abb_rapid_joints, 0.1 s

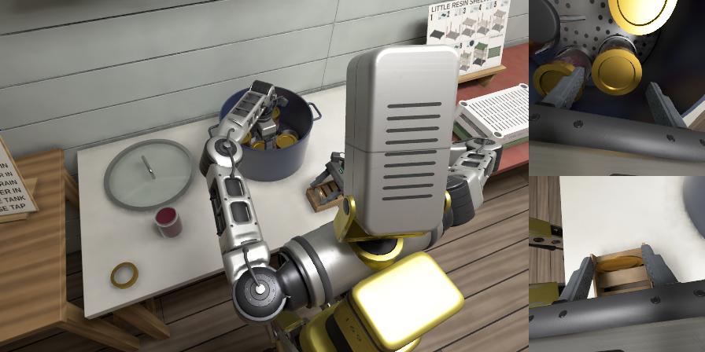R joints 42 70 -70 122 -82 42 -51, 332 -138 59, 6 71 -70, 100 -9 0, 64. L joints 96 -6 -108 45 -72 81 -43, 548 -28 146, 0 -1 -100, -100 1 0, 84. Torso joints 353. Base. Camera -85 287 931, 52 -27 -81, -44 -90 2
T_ROB_R: MoveAbsJ [41.7,69.7,-69.9,121.9,-82.5,42.0,-51.3], vmax, fine, tool0;
T_ROB_R: g_MoveTo 64.3;
T_ROB_L: MoveAbsJ [96.0,-5.6,-107.9,44.8,-72.3,81.1,-42.7], vmax, fine, tool0;
T_ROB_L: g_MoveTo 84.5;
Set_torso [352.8];
Set_base [0.0,0.0,0.0];

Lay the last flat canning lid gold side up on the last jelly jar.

T_ROB_R: MoveAbsJ [42.4,70.3,-69.5,122.9,-82.5,42.5,-50.3], vmax, fine, tool0;
T_ROB_R: g_MoveTo 60.4;
T_ROB_L: MoveAbsJ [100.6,-4.1,-105.9,46.5,-70.5,85.4,-40.8], vmax, fine, tool0;
